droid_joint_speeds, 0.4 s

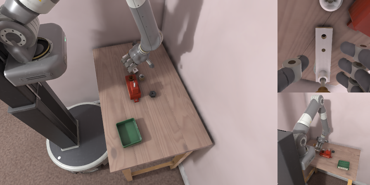R joints 4 49 1 111 22 49 105, 480 89 79, -24 41 -88, -88 -48 2, 50, tips 0 -38 176, 30 35 178, 0 35 178, -30 35 178. Torso joints 867. Camera 342 -594 798, 14 54 -83, 97 -25 0

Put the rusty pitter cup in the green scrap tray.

[-0.22, -0.36, -0.31, 0.32, 0.11, -0.32, 0.47, 0.67, 0.000, 0.000, 0.000, 0.000, 0.000, 0.000, 0.000, 0.000, 0.000, 0.000, 0.000, 0.000, 0.000]
